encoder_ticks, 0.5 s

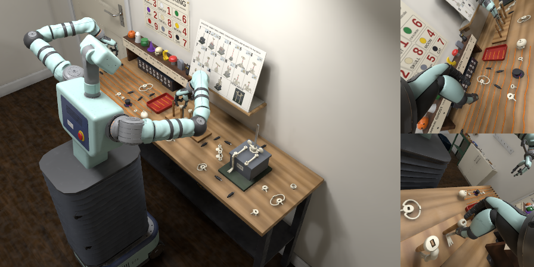R joints 74 34 -46 77 139 -111 -24, 497 -46 128, -8 -4 -100, -43 90 0, 16, tips 13 19 105, 13 59 105, 5 36 62. L joints 95 123 -85 114 143 -63 -13, 404 426 249, 0 -1 -100, -82 57 0, 14, tips 13 -21 105, 13 -58 106, 6 -37 62. Torso joints 210. Base. Camera -503 -1279 1409, 50 54 -68, 74 -67 1
2892,2435,1526,2925,3625,790,1774,16,13,19,105,13,59,105,5,36,62,3131,3448,1078,3349,3674,1330,1901,14,13,-21,105,13,-58,106,6,-37,62,210,0,0,2048

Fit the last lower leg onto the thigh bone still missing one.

2890,2435,1526,2926,3623,791,1773,6,13,26,105,13,54,105,5,36,62,3131,3448,1078,3350,3674,1330,1902,14,13,-21,105,13,-58,106,6,-37,63,210,0,0,2048
